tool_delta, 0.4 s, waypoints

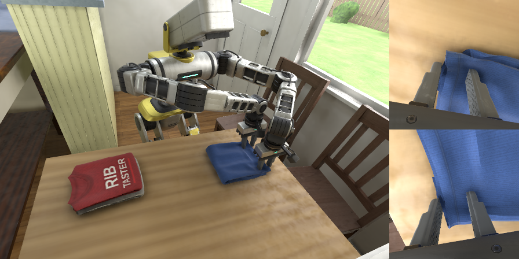R 288 593 636, 10 99 0, -94 10 -33, 33. L 331 593 524, 9 99 7, -94 10 -33, 33. Base. Camera 1395, 6 64 77, 100 -9 0

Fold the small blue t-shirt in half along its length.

R501505504500500501490 L500505504500500500490 B500500500
